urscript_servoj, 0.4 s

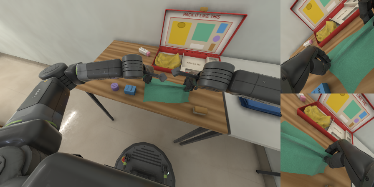R joints 95 42 -86 125 51 -91 87, 479 -127 59, 0 1 -100, 99 -11 0, 0, tips 15 47 121, 23 56 125, 4 56 124, -13 51 121, -28 53 109. L joints 84 36 -75 122 44 -88 69, 488 73 55, 5 -1 -100, -98 19 -5, 0, tips 16 -45 121, 21 -59 125, 4 -55 123, -13 -53 122, -28 -56 109. Torso joints 185. Base. Camera 148 19 455, 53 16 -83, 24 -97 -4
servoj([1.6638, 0.7389, -1.5023, 2.1776, 0.8956, -1.5837, 1.5253]) # right
rq_move(255) # right
set_thumb([0.015, 0.047, 0.121]) # right
set_index([0.023, 0.056, 0.125]) # right
set_middle([0.004, 0.056, 0.124]) # right
set_ring([-0.013, 0.051, 0.121]) # right
set_little([-0.028, 0.053, 0.109]) # right
servoj([1.4610, 0.6367, -1.3108, 2.1325, 0.7748, -1.5293, 1.2102]) # left
rq_move(255) # left
set_thumb([0.016, -0.045, 0.121]) # left
set_index([0.021, -0.059, 0.125]) # left
set_middle([0.004, -0.055, 0.123]) # left
set_ring([-0.013, -0.053, 0.122]) # left
set_little([-0.028, -0.056, 0.109]) # left
set_torso([0.185])
set_base([0.000, 0.000, 0.0000])

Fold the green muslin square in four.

servoj([1.6701, 0.7368, -1.4954, 2.1781, 0.9056, -1.5909, 1.5237]) # right
set_thumb([0.018, 0.067, 0.110]) # right
set_index([0.020, 0.040, 0.118]) # right
set_middle([0.004, 0.050, 0.122]) # right
set_little([-0.027, 0.054, 0.109]) # right
servoj([1.4677, 0.6347, -1.3040, 2.1292, 0.7847, -1.5345, 1.2054]) # left
set_thumb([0.018, -0.065, 0.111]) # left
set_index([0.020, -0.044, 0.119]) # left
set_middle([0.004, -0.051, 0.122]) # left
